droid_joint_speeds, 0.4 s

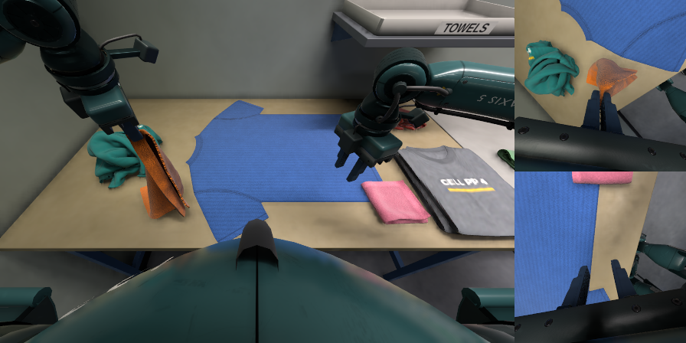R joints 99 55 -94 121 -84 90 -45, 385 -208 985, 1 -1 -100, -94 -35 0, 34. L joints 100 57 -77 124 90 -106 9, 400 244 1080, 26 14 -96, -80 -53 -29, 4. Torso joints 386. Base. Head 0 50. Camera 106 0 1310, 64 0 -77, 0 -100 0

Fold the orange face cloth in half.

[0.00, 0.00, 0.00, 0.00, 0.00, 0.00, 0.00, 0.69, 0.42, -0.31, -0.19, -0.22, 0.07, 0.10, -0.31, 1.00, -0.002, 0.000, 0.000, 0.000, 0.00, 0.00]
